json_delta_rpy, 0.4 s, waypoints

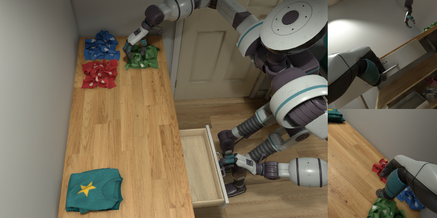R 659 -480 986, 0 0 -100, 99 17 0, 50, tips 22 23 153, 30 93 155, 6 93 155. L 288 172 723, 72 -27 -64, -60 22 -77, 3, tips 22 -45 152, 28 -70 154, 6 -66 153. Base. Camera 801 720 2019, -17 -59 -79, -98 20 5

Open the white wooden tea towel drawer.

{"right": {"position": {"x": -0.3, "y": -0.3, "z": 0.1}, "thumb": {"thumb_x": 0.1, "thumb_y": -0.3, "thumb_z": 0.0}, "index": {"index_x": 0.0, "index_y": -0.2, "index_z": 0.0}, "middle": {"middle_x": 0.0, "middle_y": -0.1, "middle_z": -0.1}}, "left": {"position": {"x": -12.7, "y": -0.1, "z": -0.1}, "rotation": {"roll": 0.2, "pitch": 0.1, "yaw": -0.2}, "grip": 0.00, "thumb": {"thumb_x": 3.7, "thumb_y": -30.9, "thumb_z": -13.3}, "index": {"index_x": 0.8, "index_y": 23.6, "index_z": -10.5}, "middle": {"middle_x": 0.4, "middle_y": 8.1, "middle_z": -4.8}}}
